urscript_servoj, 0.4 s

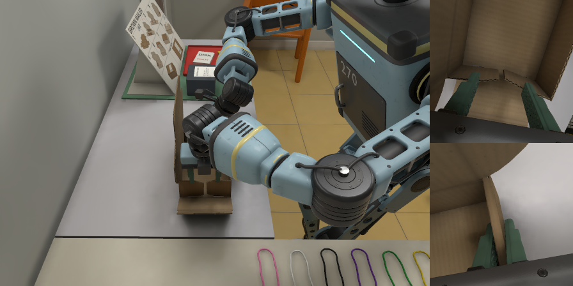R joints 96 26 -99 105 -140 83 -84, 527 -108 39, 52 -13 -85, -17 -98 4, 12. L joints 99 26 -86 82 85 -82 -43, 544 107 81, -2 -14 -99, -99 14 1, 58. Torso joints 454. Base. Camera 623 680 733, -13 -73 -67, -98 17 1
servoj([1.6693, 0.4583, -1.7331, 1.8275, -2.4414, 1.4487, -1.4664]) # right
rq_move(228) # right
servoj([1.7195, 0.4563, -1.4977, 1.4270, 1.4836, -1.4249, -0.7529]) # left
rq_move(121) # left
set_torso([0.454])
set_base([0.000, 0.000, 0.0000])

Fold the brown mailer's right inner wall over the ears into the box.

servoj([1.6470, 0.4837, -1.7337, 1.8260, -2.4731, 1.3743, -1.4733]) # right
rq_move(236) # right
servoj([1.7102, 0.4474, -1.5041, 1.4039, 1.4879, -1.4270, -0.7664]) # left
rq_move(120) # left
